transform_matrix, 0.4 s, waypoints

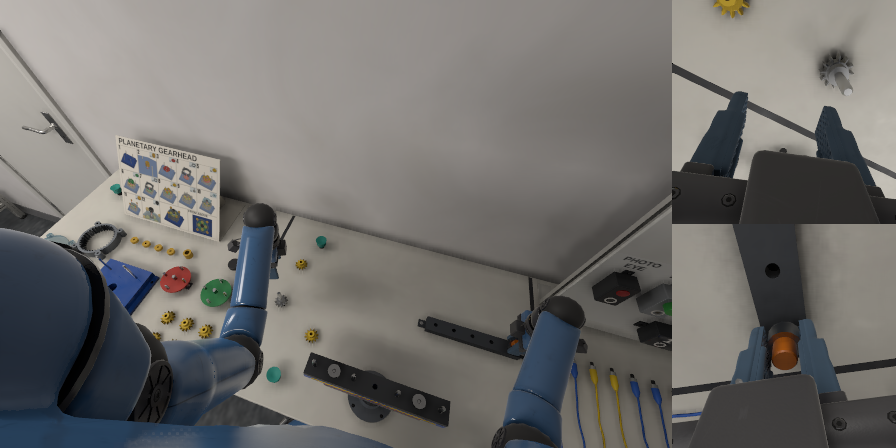R 502 -358 48, 0 0 -100, 100 2 0, 26. L 486 348 116, 0 0 -100, -94 -35 0, 58. Base. Camera 103 24 908, 59 20 -78, 32 -95 0
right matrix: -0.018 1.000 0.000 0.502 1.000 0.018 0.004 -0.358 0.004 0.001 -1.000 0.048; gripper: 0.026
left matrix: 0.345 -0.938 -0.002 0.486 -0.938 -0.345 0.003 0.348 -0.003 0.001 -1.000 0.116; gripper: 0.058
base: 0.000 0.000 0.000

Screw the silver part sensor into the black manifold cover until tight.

right matrix: -0.433 0.900 0.052 0.485 0.902 0.432 0.014 -0.282 -0.009 0.053 -0.999 0.113; gripper: 0.014
left matrix: 0.345 -0.938 -0.002 0.485 -0.938 -0.345 0.002 0.348 -0.003 0.001 -1.000 0.116
